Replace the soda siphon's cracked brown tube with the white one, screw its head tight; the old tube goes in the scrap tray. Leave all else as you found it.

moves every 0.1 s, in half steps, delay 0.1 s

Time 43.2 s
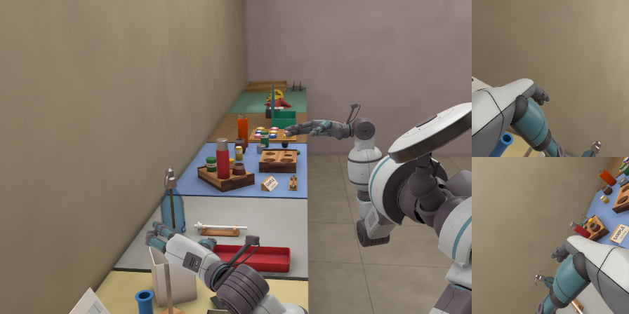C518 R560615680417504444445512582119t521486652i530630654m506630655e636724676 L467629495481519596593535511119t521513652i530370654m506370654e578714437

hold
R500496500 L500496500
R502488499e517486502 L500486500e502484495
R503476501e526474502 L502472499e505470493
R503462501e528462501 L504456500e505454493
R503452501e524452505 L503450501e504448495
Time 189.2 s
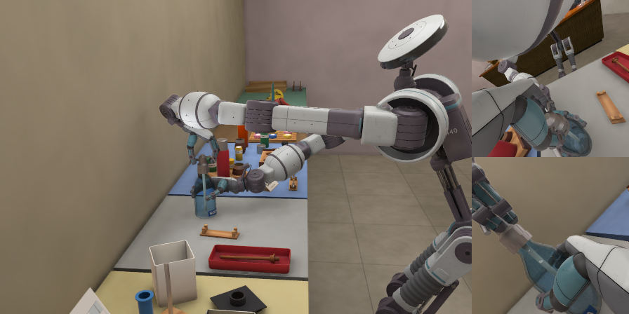C518 R457688698430524433430497572074t526511653i530605654m506607655e607642766 L460647701500600499401500489052t528479654i528403655m506410655e519593637

Lt495509500i501492500m500485500
Lt496497500i501505500m500500499
L502500502500502500500i501505500m500502500
L500500500500494500500t495504501i501498501m500499501
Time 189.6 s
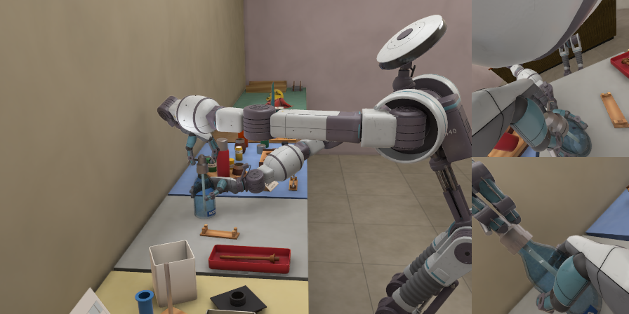C518 R457688698431524432429498571074t525511653i531605654m506607655e607642766 L460647700501600499401501486056t526480654i529402655m506404655e519593636

L498500498502482500500t495518501i501484501m500480501
L498498496502466502500t496526500i501476500m500471500
L498490494502456502500t497524498i500479499m500477499
L500468496502458500500t499512498e486488421
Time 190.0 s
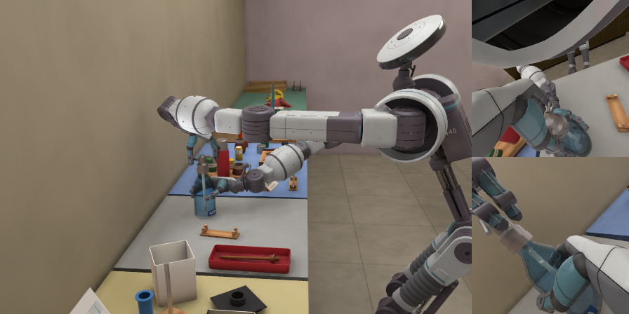C518 R457688698432524431429498570074t525511653i531605654m506607655e607642766 L460647700500600499405499469096t522500655i530383656m506384656e516594625

L502442496502466498500i500497499m500496499e490474439
L506420496502470500500e492464441
L513416491502468500500e493466427
L529434480502460500500e494478391
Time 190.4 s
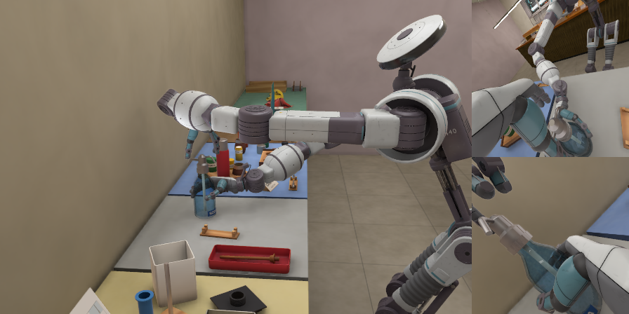C518 R457688698432524431428498570074t525511653i531605654m506607655e607642766 L461634699499600499415499447110t521507653i530377655m506377654e514587612

L546460471502452498500e497490365
L559478466502446498500
L563480466502446498500
Rt501539494m500488498 L563486464504446498500
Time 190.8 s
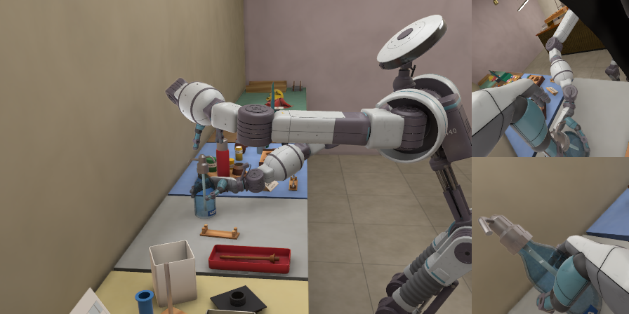C518 R457688698432524431428498570074t525511653i531605654m506607655e607642766 L470625694499600499437499422110t521508653i530377654m506377654e515585585

L559488460508446499500e528496366
L552494450512446499500e538500358
L546498441516446497500e546502361
L539506435518448497500
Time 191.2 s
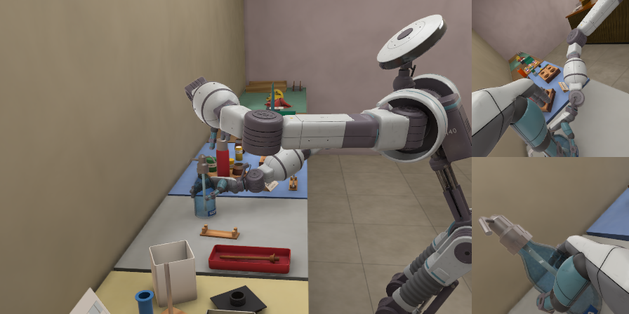C518 R457688698432524431428498570074t525511653i531605654m506607655e607642766 L481623686498600503470503405110t521508653i530377654m506377654e522585558

L535504430522448500500
L535510428522450500500
L535508428524450502500
L535508430522450502500
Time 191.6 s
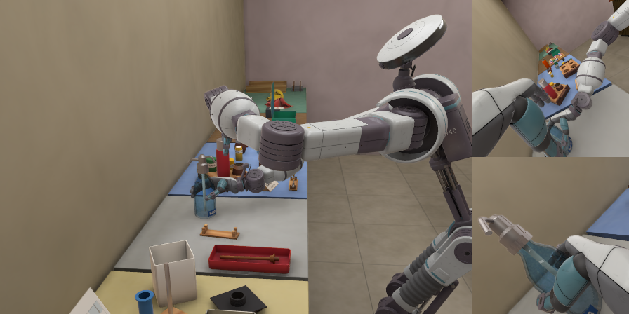C518 R457688698432524431428498570074t525511653i531605654m506607655e607642766 L489624673495599516506517402110t521508653i530377654m506377654e535588532

L535508432522452502500
L532508438520456499500
L528506448518462499500
L519504465512474499500
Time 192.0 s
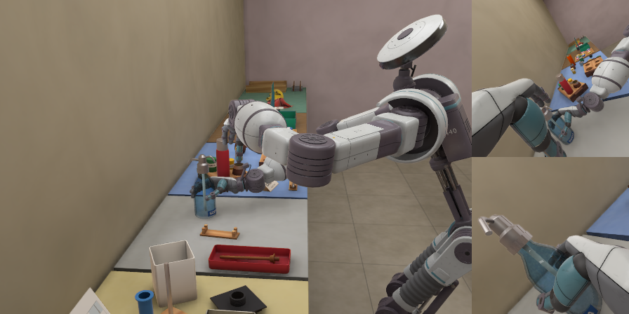C518 R457688698432524431428498570074t525511653i531605654m506607655e607642766 L495625660486595528537531412110t521508653i530377654m506377654e551591514

L511504481506484500500
L503502492502492500500
hold
Rt502540494
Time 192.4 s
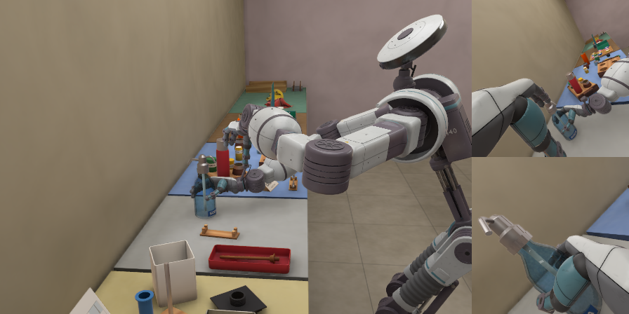C518 R457688698432524431428498570074t525511653i531605654m506607655e607642766 L498625656483594530546535418110t521508653i530377654m506377654e555591510

hold
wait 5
R500500500
R500494500498500498500
R498484500
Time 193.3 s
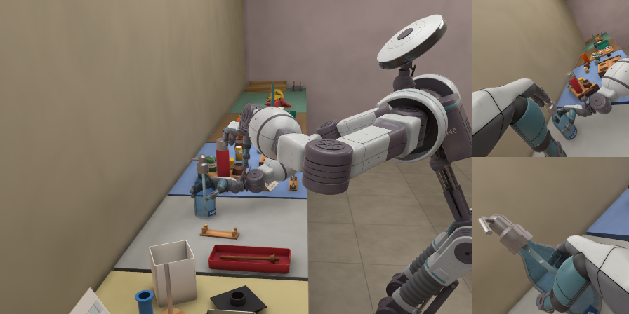C518 R457688698432524431428498570074t525511653i530605654m506607655e607642767 L497625656483594530546534418110t521508653i530377654m506377654e555591510

R496474498498500496500
R491466487498498498500
R482466477500494498500t507539494 L504498498
R471480460500490498500
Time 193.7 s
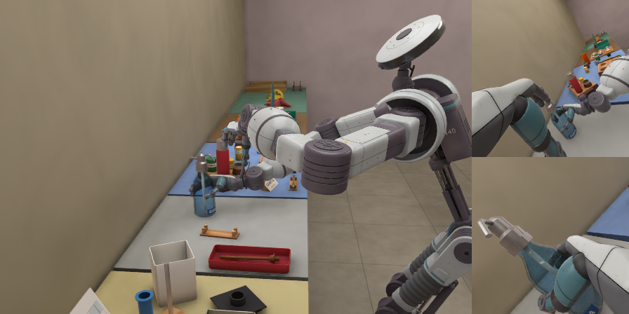C518 R456683696433524430428500569074t522512653i530605654m505607655e605638766 L497625656483594530546534418110t521508653i530377654m506377654e555591510

R459486451502488498500
R454494445502488498500
R454494445502488500500
R456494445502488500500
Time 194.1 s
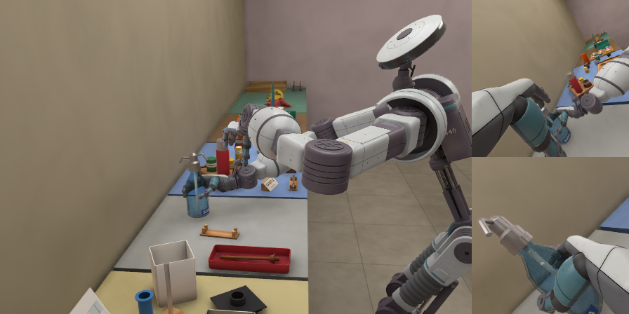C518 R447682686439525424422501563074t523511653i530605654m505607655e597639757 L497625656483594530546534418110t521508653i530377654m506377654e555591510

R460494445500486500500
R462494445500488500500
R464496445502488500500
R466496443502488500500
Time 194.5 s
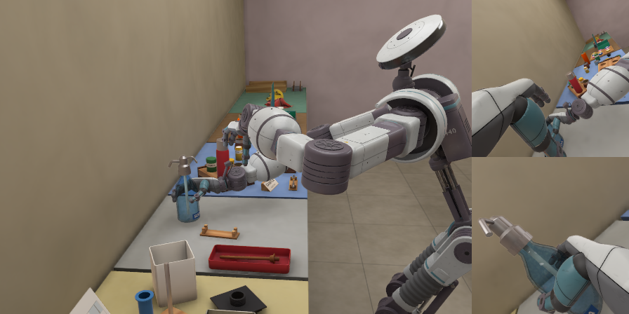C518 R439682675447524419416501555074t523511653i530605654m505607655e592644743 L497625656483594530546534418110t521508653i530377654m506377654e555591510

R468496446500488500500
R470498446500488500500t507540494m500488498
R472498448502488500500
R475500452502490500500
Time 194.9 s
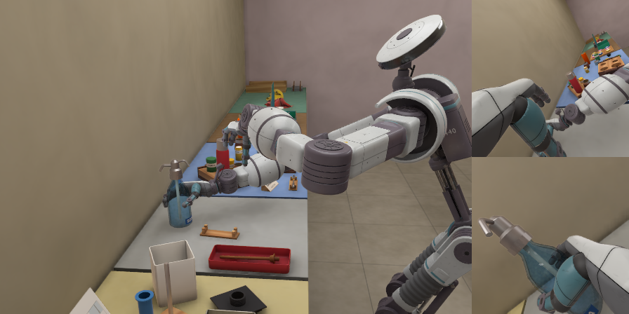C518 R433682663455524414411501546074t524511653i530605654m505607655e587650726 L497625656483594530546534418110t521508653i530377654m506377654e555591510

R479502460502492500500
R488510475
R495514490
R500516498e497506484
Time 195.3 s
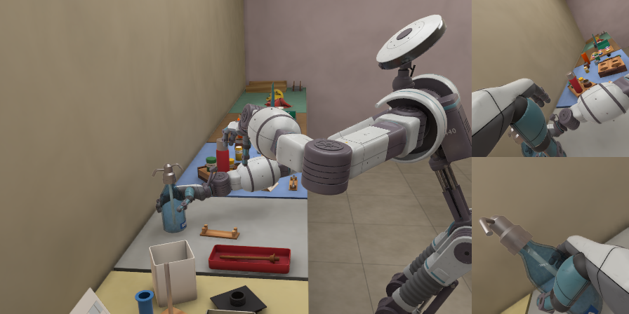C518 R430684656460525412409501542074t525511653i530605654m505607655e585651714 L497625656483594530546534418110t521508653i530377654m506377654e555591510

R500510502e497502492
R502506500e496500496
R502506500e498500496
Re496500498
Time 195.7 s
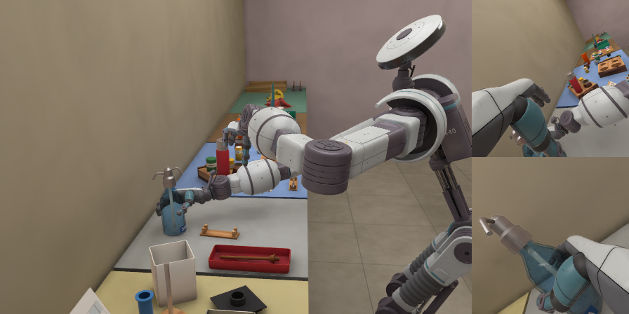C518 R430687656459525412409501542074t525511653i530605654m505607654e585652712 L497625656483594530546534418110t521508653i530377654m506377654e555591510

Re496498502
hold
hold
R500498500
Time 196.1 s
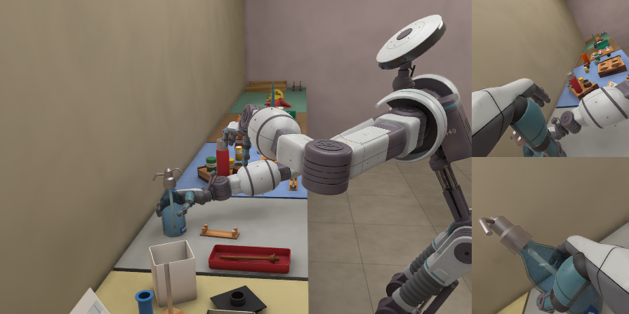C518 R430687656459525412409500542074t525511653i530605654m505607654e585652712 L497625656483594530546534418110t521508653i530377654m506377654e555591510

hold
hold
hold
R500502500
R500504502
